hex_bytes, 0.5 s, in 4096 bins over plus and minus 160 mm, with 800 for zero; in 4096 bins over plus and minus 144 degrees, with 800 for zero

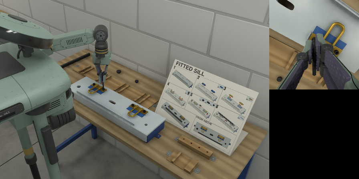R -162 836 1253, -2 99 -10, -99 0 17, 5. Base. Camera 976, 0 59 81, 100 -1 0

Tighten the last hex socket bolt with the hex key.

7F18268017B17FDAE2FFF800800800
